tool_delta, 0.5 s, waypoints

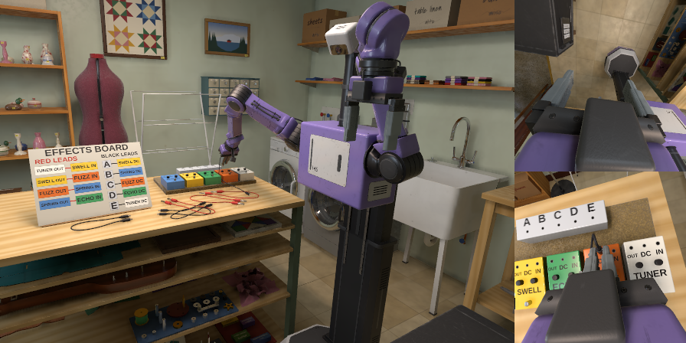R -168 437 1813, -32 76 57, 88 0 48, 11. L 230 110 682, 0 100 0, -50 0 87, 94. Base. Camera 1413, 1 26 97, 100 -3 0

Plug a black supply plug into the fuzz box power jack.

R500499505500501500489 L500499500
